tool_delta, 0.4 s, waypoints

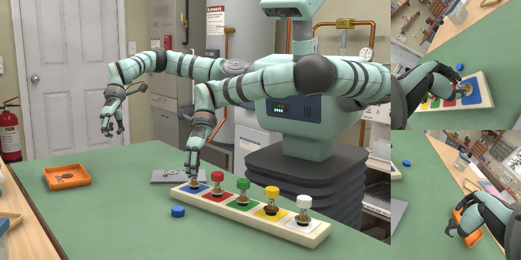R -231 283 1089, 16 98 -8, -43 0 -90, 14, tips 14 20 90, 14 58 92, 6 36 62. L -2 332 931, 0 100 0, 25 0 97, 20, tips 12 -23 104, 20 -55 105, 5 -55 105. Base. Camera 1263, 0 23 97, 100 0 0

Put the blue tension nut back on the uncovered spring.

R500500500500500500501t500499500i500500500m500500500 L500492458500500500513t500509500i500491500m500491500 B500500500
